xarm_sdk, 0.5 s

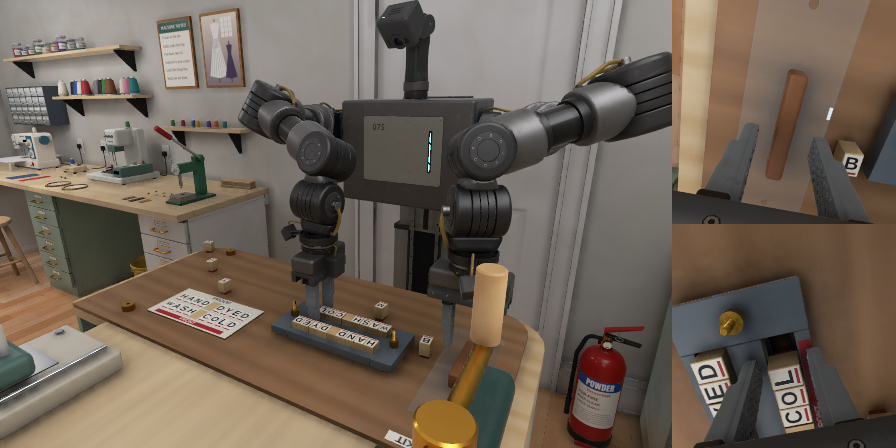R 540 32 45, -1 -1 -100, -100 -3 1, 36. L 545 304 67, 0 0 -100, 2 -100 0, 40. Base. Camera 1103 445 433, -79 -53 -30, -55 84 -2
right.set_servo_cartesian([540.0, 32.1, 44.7, 179.2, -0.4, -88.2])
right.set_gripper_position(281)
left.set_servo_cartesian([545.4, 304.2, 66.8, 179.8, -0.1, 1.3])
left.set_gripper_position(312)
base.move(0.0, 0.0, 0.0)

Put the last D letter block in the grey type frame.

right.set_servo_cartesian([536.3, 19.6, 70.6, 179.3, -0.4, -90.2])
left.set_servo_cartesian([545.3, 304.2, 66.8, 179.8, -0.1, 1.3])
